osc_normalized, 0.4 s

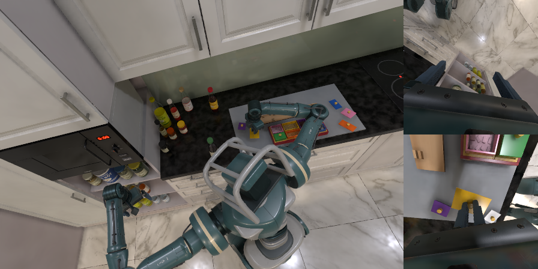R 358 -298 76, 0 0 -100, -99 13 0, 12. L 336 421 204, 0 0 -100, 0 100 0, 110. Base. Camera -152 150 1118, 55 -16 -82, -55 -81 -21

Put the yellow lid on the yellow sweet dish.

[-0.199, -0.376, 0.155, -0.003, -0.003, -0.794, 1.00, 0.000, 0.000, 0.000, 0.000, 0.000, 0.000, -1.00, 0.000, 0.000, 0.000]
